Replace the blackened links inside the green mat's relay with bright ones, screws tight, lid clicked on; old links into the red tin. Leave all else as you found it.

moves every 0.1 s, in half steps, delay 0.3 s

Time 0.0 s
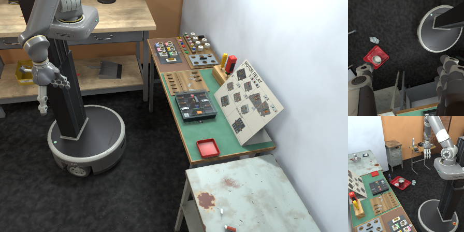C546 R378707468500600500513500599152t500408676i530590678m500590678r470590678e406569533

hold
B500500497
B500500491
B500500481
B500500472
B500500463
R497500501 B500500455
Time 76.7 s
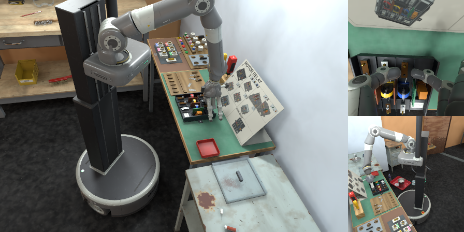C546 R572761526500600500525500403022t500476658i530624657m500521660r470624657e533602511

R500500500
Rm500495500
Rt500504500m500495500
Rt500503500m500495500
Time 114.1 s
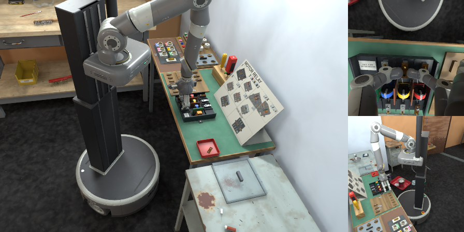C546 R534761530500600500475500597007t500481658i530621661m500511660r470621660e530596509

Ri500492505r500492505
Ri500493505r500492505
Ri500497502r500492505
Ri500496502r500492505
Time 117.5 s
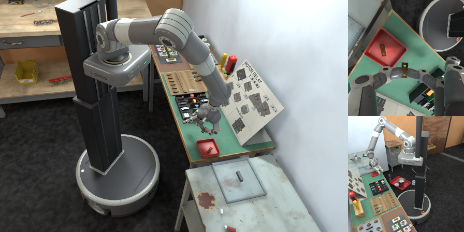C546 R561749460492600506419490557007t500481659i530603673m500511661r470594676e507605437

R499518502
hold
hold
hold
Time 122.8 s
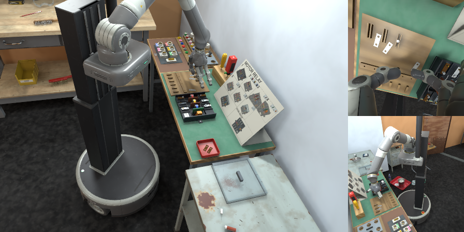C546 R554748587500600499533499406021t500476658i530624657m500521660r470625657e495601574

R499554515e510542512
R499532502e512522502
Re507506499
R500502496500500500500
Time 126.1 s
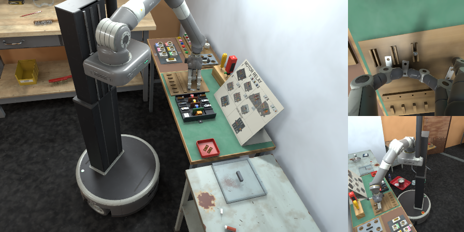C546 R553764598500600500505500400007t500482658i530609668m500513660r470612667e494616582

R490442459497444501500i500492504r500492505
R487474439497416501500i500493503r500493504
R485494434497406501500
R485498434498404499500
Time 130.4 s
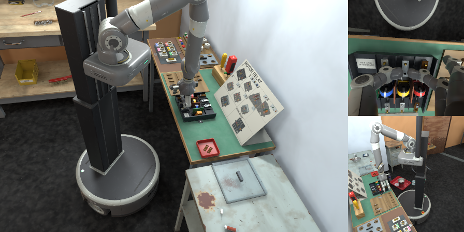C546 R536761530498600506473494596008t500482658i530595676m500513660r470599675e528594517

Ri500520489r500516490
Ri500519488r500516489
Ri500514489r500513490
R500490500i500510492r500510492
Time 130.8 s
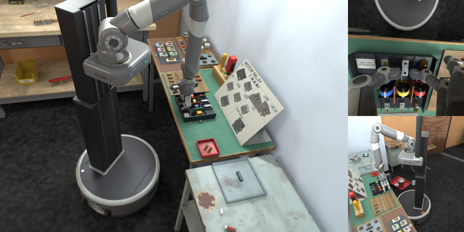C546 R536761530498600506473494596019t500477658i530604671m500519660r470607670e528594517

R499466502
R497452519496500498500t500502501i500504497r500503497
R496464552493502496500t500502500
R494488569490504497500
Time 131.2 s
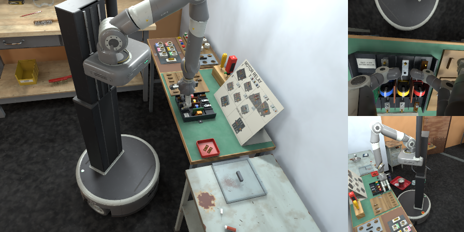C546 R536759530498600506473494596021t500475658i530622659m500520660r470622659e526590515

R498512548t500502500r500501499
R499526515497500501500t500501500
hold
R500504500
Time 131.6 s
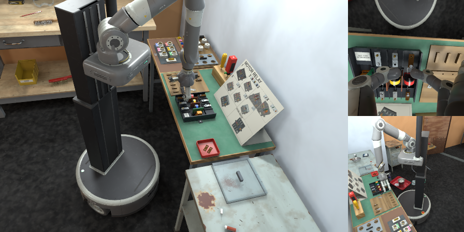C546 R535753541501600501475499597020t500477658i530625657m500520660r470624657e521588529

hold
hold
R499514497m500499500
R498524499t500502499i500499501m500496498r500498502
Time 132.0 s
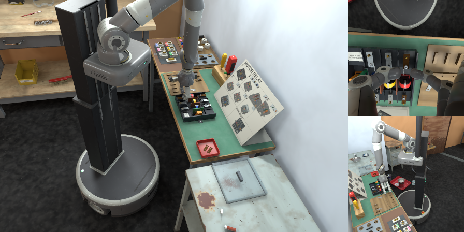C546 R535756542500600500475500597019t500477658i530625657m500520660r470624657e522590530

R500518500t500503500i500500499m500497500r500501500
Rt500502499i500499501m500497499r500499501
Rt500502500i500501499m500500501r500501499
Rt500502499i500502498m500497499r500499501
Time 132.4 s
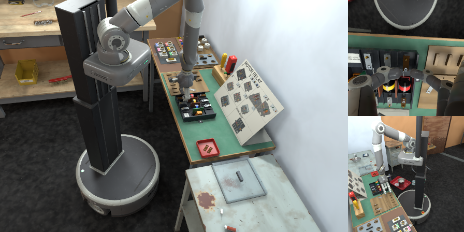C546 R535759541500600500475500597017t500478658i530624657m500518659r470624657e523593532

Rt500503501m500497501r500502498
Rt500504500i500502498m500496500
Rt500504501m500496501r500502498
R500500500t500504500m500495500
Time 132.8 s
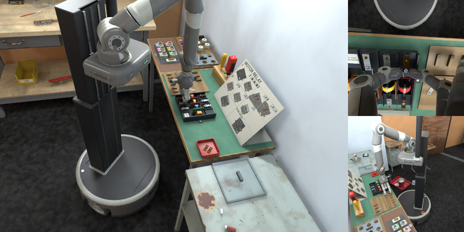C546 R535760541500600500475500597012t500480657i530622659m500516659r470622659e523593532

Rt500504500m500495500
Rt500504500m500495500
Rt500504500m500500499
Rt500502498i500502498m500495497r500502498
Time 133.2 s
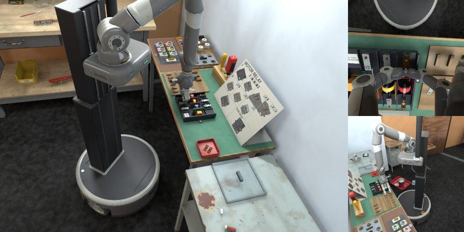C546 R535760541500600500475500597003t500484658i530622660m500511660r470622660e523593532

Ri500499500r500500499
R500498500t500503497i500498501m500492496r500499501
R500492500i500498502r500498502
R498478499t500505497i500499500m500492496r500498501
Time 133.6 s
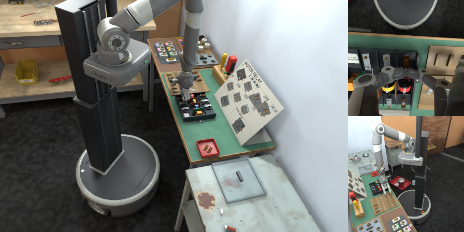C546 R535760541500600500475500597001t500486658i530621660m500511660r470621660e523593532

R500462496i500500499m500491496r500497502
R506448480i500499500r500497502
R510446463t500506497i500501499m500490495r500493505
R514486451t500507496i500502499m500489494r500492505
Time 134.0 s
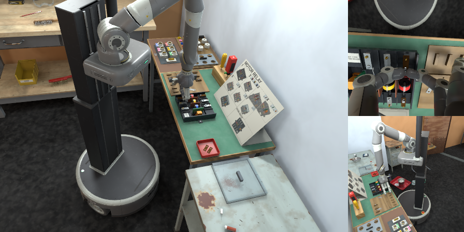C546 R535755541500600500475500597001t500485658i530613666m500510660r470616664e521588529

R512534450i500502498r500492505
R509550469t500508495i500502499m500488493r500493504
R503538490i500499500m500487493r500492504
R498518499t500509495i500494503m500487492r500492504
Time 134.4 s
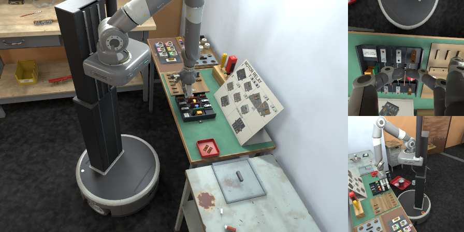C546 R537750533500600500475500597001t500485658i530611669m500510660r470610668e522586520

Ri500494504m500486492r500492504
Rt500509494i500492505r500494503
Ri500492504
R500502500i500496502r500497502
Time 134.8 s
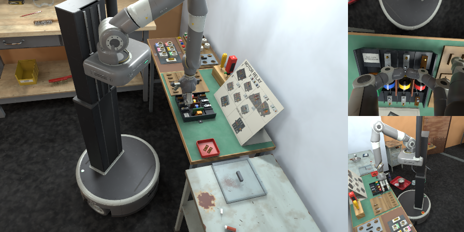C546 R538757530500600500475500597001t500485659i530607670m500510660r470601673e525590522

R500504500i500497501
R500508500i500496502
R500510500
R500508500
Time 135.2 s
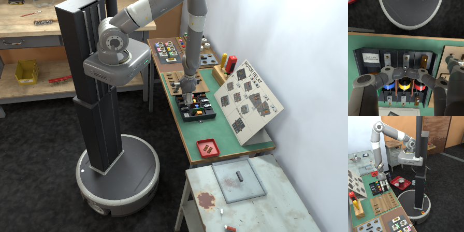C546 R538757530500600500475500597001t500485659i530600674m500510660r470596676e525591522

R498508499
hold
hold
R498504499t500508496i500498500m500487493
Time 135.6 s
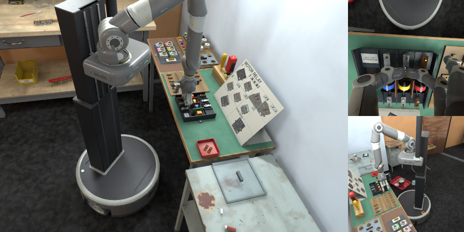C546 R538758530500600500475500597001t500485658i530597676m500510660r470595676e525591523

R498500499t500507496m500488493
R500496500t500506497m500489494
R500494500m500490494
R498494499m500490495
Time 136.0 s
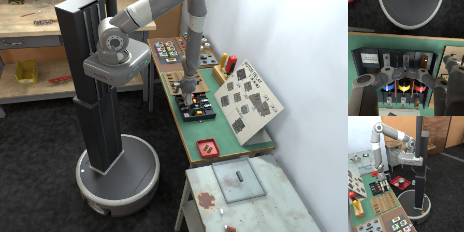C546 R538758530500600500475500597001t500485658i530595676m500510660r470595676e525591523

Rm500491495
hold
Rt500506497
hold
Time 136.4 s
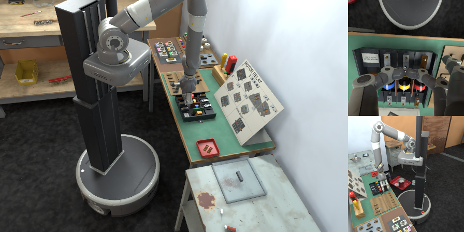C546 R538757530500600500475500597001t500485658i530594676m500510660r470595676e525590522

R500502500
R499504502
R500506500
R501504498
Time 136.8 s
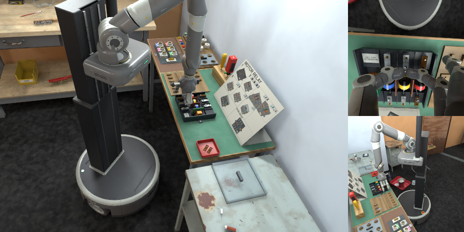C546 R538757530500600500475500597001t500485658i530594676m500510660r470595676e525590522

R501506498
R500508500
hold
hold
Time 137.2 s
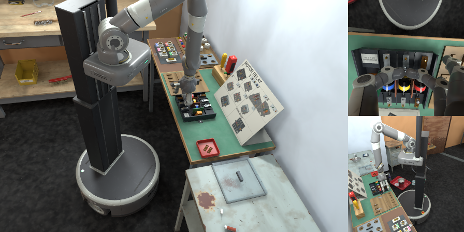C546 R538759530500600500475500597001t500485659i530594676m500510660r470595676e526592523

Rt500504498m500494497
Rt500501499m500498499
Rt500499500m500501500
Rt500498500m500502500
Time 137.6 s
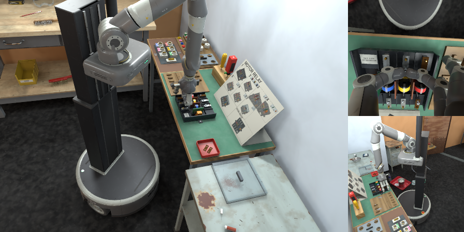C546 R538759530500600500475500597001t500485658i530594676m500509660r470595676e526592523

Rt500496500m500504500
Rt500494500i500507497m500507500r500507497
Rt500497500i500518490r500517491
Ri500520489r500521487
Ri500516490r500518487
Ri500512491r500514489
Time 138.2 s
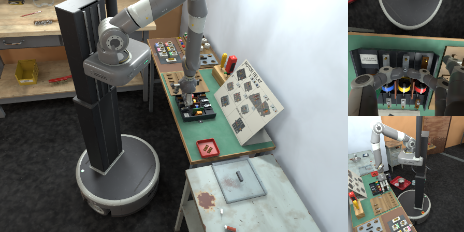C546 R538759530500600500475500597011t500481658i530601673m500515660r470602674e526592523

R500494500i500510492r500509492
R500470500498496499500i500508494r500506495
R496450503498484499500i500505496
R490458511500452500500
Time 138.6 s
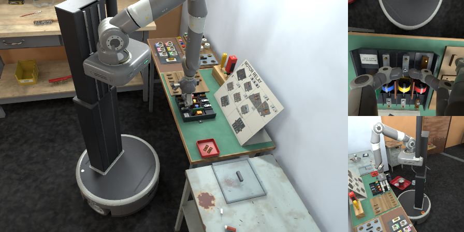C546 R538758530500600500474500597013t500481658i530621660m500517660r470622659e526592523

R487478516500422500500
R486492518497410501500i500504497
R486496522498408499500i500505496
R484496521498408499500i500504496
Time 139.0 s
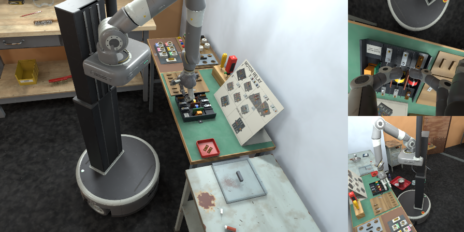C546 R536750533501600500435501576013t500481658i530621661m500517660r470624657e521584520

R484496519498408499500i500501499
R486496518501414498500
R486496518501422498500i500503497
R489498512500444500500i500503497
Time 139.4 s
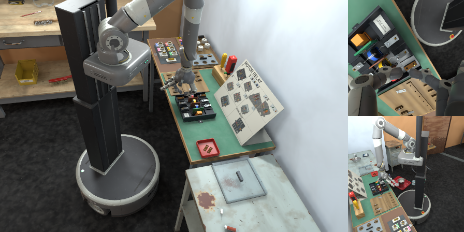C546 R533749537502600499403502522013t500481658i530623659m500517660r470624657e520583521

R494498508500466500500
R499500502500484500500
hold
hold
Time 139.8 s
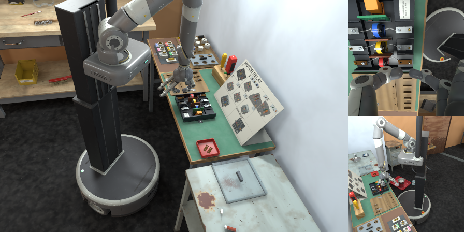C546 R531749540502600501403502475013t500481658i530623659m500517660r470624657e520583521

hold
Rt500503504i500503498m500497501r500502498
hold
Rt500503504m500497501
Rt500502503i500503498m500497501
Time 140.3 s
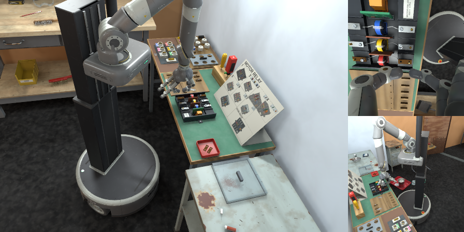C546 R531749540502600500403502475012t500481659i530623659m500517660r470624657e520583521

Rm500497501
Rt500501502m500497501
Ri500502498m500497501
Rt500500501m500497501
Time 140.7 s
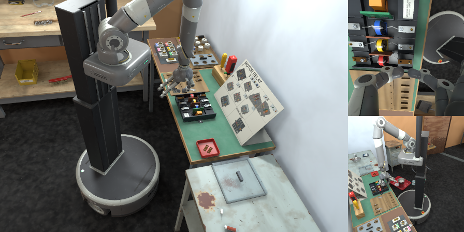C546 R531749540502600500403502475006t500484664i530627655m500513662r470626655e520583521

Rt500500501m500498501
Rm500500501
Rm500501502
Rt500500501
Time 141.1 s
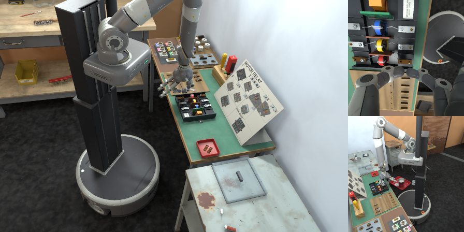C546 R531749540502600500403502475003t500484665i530628654m500510665r470626655e520583521

Rt500497504i500498502m500505506
R500508500m500505506
R498518499m500505505
R498520499t500499502m500505505e490512558
R500516500t500500501m500506505
R502512501t500499501m500506505
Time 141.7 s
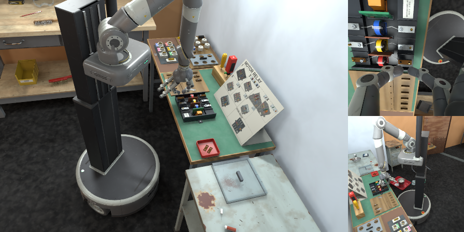C546 R531751540502600501403502475011t500481669i530627655m500515671r470626655e520585524

R501510498t500493504m500506504
R501508498m500504503
R499506502
R500504500
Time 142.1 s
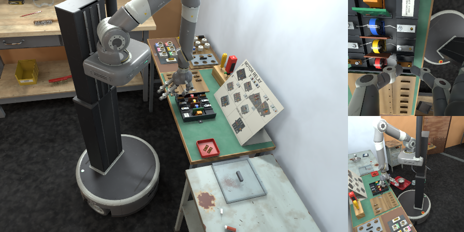C546 R531754540502600501403502475020t500479672i530627655m500522676r470626655e518587534

R500504500
R500506500
R500506500
hold
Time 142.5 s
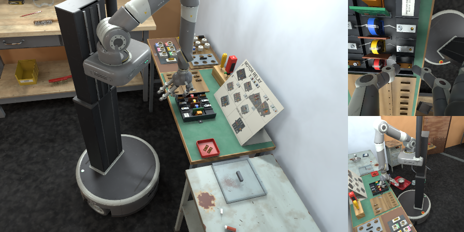C546 R531755540502600501403502475028t500474675i530627655m500525678r470626655e517588538

hold
hold
Rt500504500m500492500
hold
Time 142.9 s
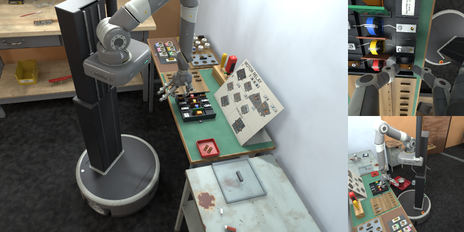C546 R531756540502600501403502475028t500474675i530627655m500525678r470626655e517589540

hold
Rm500496500
Rm500494499
Rt500501501m500492499
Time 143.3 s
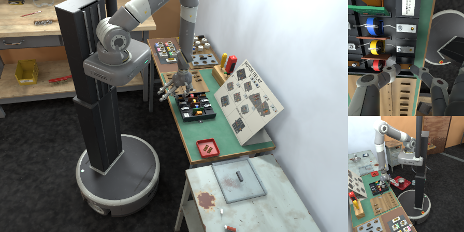C546 R531756540502600500403502475019t500477675i530627655m500519678r470626655e517589540

Rt500502501m500491498
Rt500503500m500490497
R502502501t500505499m500490496
Rt500506498m500490495
Rt500507497m500490494
Rt500508496
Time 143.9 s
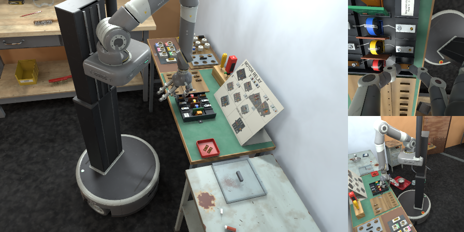C546 R530756540502600500403502475018t500476677i530627655m500517679r470626655e517589540

Rt500508495
Rt500509495m500488495
R500494500m500486495
R500490500t500509496m500484495
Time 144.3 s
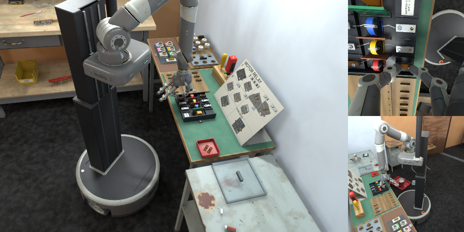C546 R531756540502600500403502475018t500477676i530627655m500518678r470626655e517589540

R498486499t500510497m500483495
R498480499t500510499m500483496
R502468496m500482495
R506460485500504500500
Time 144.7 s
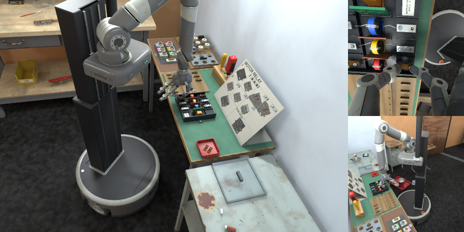C546 R531754540502600500403502475018t500477675i530627655m500518678r470626655e517587536

R519470449500512500500
R533488414502522501500
R544498394502528501500
R546502384501530503500
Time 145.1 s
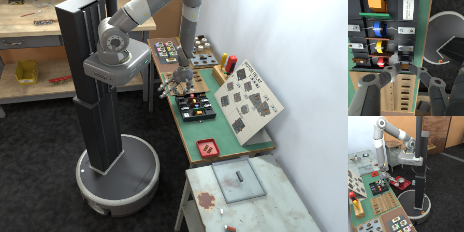C546 R532748537503600500403503478017t500476677i530627655m500517680r470626655e519581518

R545502383499530502500
R546500384500530500500
R545500386500530500500
R546500384500530500500
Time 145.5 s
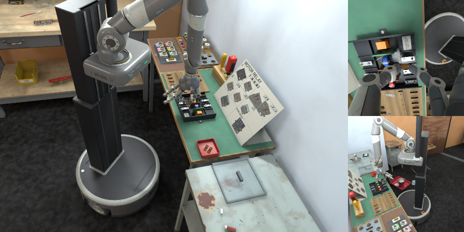C546 R541747513501600500400501499017t500476677i530626655m500517680r470626655e521583491

R546498384500530500500
R545498386500530500500
R545500386500530500500
R544502388500528500500
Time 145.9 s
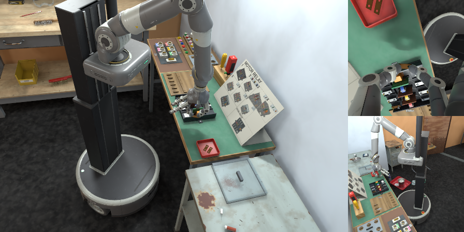C546 R551747487501600500402501522017t500476677i530626655m500517680r470626655e517587467

R543508396500526500500
R537516411500524500500
R520526448
R506532483499504497500
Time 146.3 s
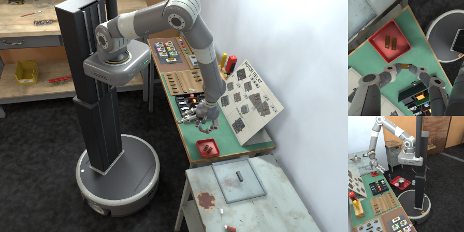C546 R561747462500600500410500543017t500476677i530626655m500517680r470626655e512594450

R501522498
R502506501498500499500
hold
hold
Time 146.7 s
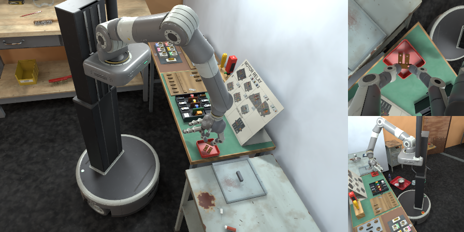C546 R565753453501600500414500551017t500476677i530626655m500517680r470626655e513600446

R499520502
R499540502
R499542502
R500528500
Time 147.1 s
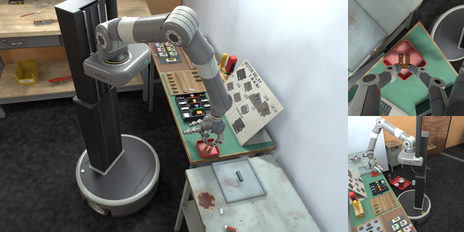C546 R565755453501600500414501551017t500476677i530626655m500517680r470626655e514601446

R500514500
hold
hold
hold
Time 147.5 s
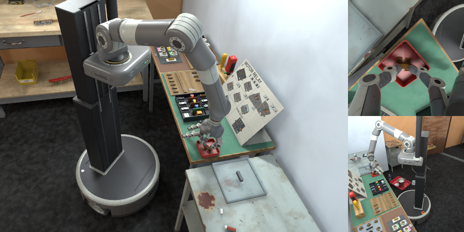C546 R565762453500600500414500551017t500476677i530626655m500517680r470626655e517606446

Rt500490500m500510500
Rt500484499m500513500
Rt500480498m500513499
Rt500494499m500507499
Rt500506500m500499499
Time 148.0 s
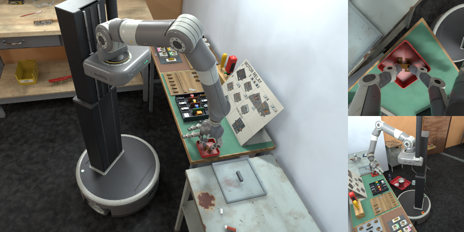C546 R565762453501600500414501551020t500474677i530626655m500518679r470626655e517606446

Rt500511500m500497499
Rt500509500
Rt500506500m500498500
Rt500503500
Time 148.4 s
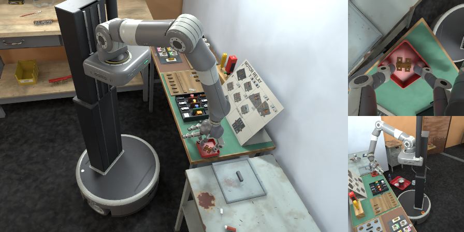C546 R565762453501600500414501551039t500466676i530626655m500527679r470626655e517606446

Rm500499500
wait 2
R499466502t500486493i500498502m500513487r500498502
R499436511500508500500t500490487m500510482
R497434546500534500500t500492483
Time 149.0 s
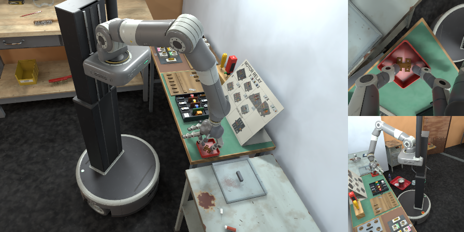C546 R565762453501600500414501551029t500473676i530626655m500525678r470626655e517606446

R492450586502562501500t500500487m500498492
R492474602501572503500t500503492m500492498
R491492604499574502500m500488500
R490500603500576500500t500502499m500495500
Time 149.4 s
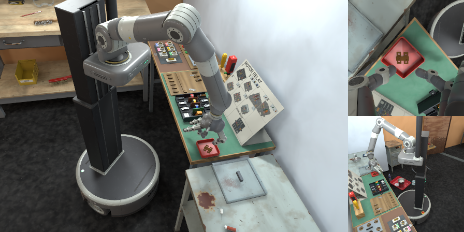C546 R564749463501600500430501571045t500465661i530625657m500533661r470624657e515594455

R490500607502578501500t500504502m500495500
R490500612502580501500t500507502
R489498618500586500500t500505501
R487500626500590500500t500504500
